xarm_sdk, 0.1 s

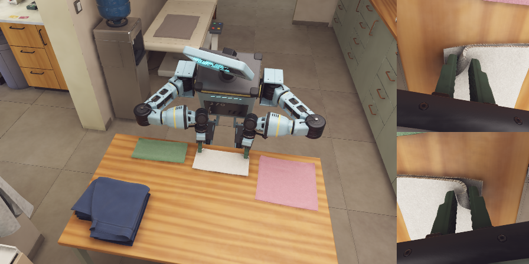R 387 -110 829, 23 0 -97, -96 -17 -23, 18. L 388 150 829, 25 1 -97, 95 -17 24, 18. Base. Camera 1484 76 2033, -71 -13 -69, -17 99 0
right.set_servo_cartesian([386.8, -109.5, 829.3, -166.6, -2.3, -80.7])
right.set_gripper_position(139)
left.set_servo_cartesian([388.2, 149.6, 829.2, 165.9, -3.0, 80.4])
left.set_gripper_position(135)
base.move(0.0, 0.0, 0.0)

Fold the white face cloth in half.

right.set_servo_cartesian([384.6, -109.2, 830.8, -166.6, -2.3, -80.6])
right.set_gripper_position(225)
left.set_servo_cartesian([386.4, 149.4, 830.9, 166.5, -2.9, 80.0])
left.set_gripper_position(228)
base.move(-0.1, -0.1, 0.0)
